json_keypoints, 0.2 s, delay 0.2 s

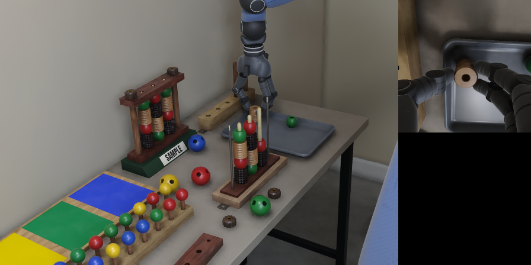R 815 -358 51, 1 1 -100, -99 -14 -1, 26, tips 0 -26 176, 15 23 178, -15 24 178. Base. Camera -247 945 840, 63 -62 -46, -73 -68 -7
{"arm": {"points": [813.8, -358.7, 170.6, 837.7, -354.9, 50.8, 791.7, -361.2, 50.5], "thumb": [0.0, -25.7, 175.9], "index": [15.2, 22.9, 177.5], "middle": [-15.2, 23.6, 177.7]}, "base": [0.0, 0.0, 0.000]}

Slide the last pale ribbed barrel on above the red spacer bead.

{"arm": {"points": [813.0, -357.8, 193.6, 829.5, -355.0, 73.7, 798.4, -359.3, 73.4], "thumb": [0.0, -18.0, 173.6], "index": [15.2, 17.6, 176.1], "middle": [-15.2, 17.2, 175.7]}, "base": [-0.1, 0.0, 0.000]}
